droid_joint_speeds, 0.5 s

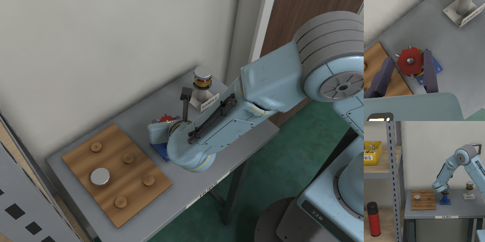R joints 36 36 -6 116 -96 60 -51, 326 -440 122, -40 -72 -57, -87 49 -1, 51. Torso joints 532. Camera 650 -51 805, -39 -45 -80, -75 66 0

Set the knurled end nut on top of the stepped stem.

[-0.03, -0.03, 0.00, 0.03, 0.02, 0.02, -0.01, 0.14, 0.000]
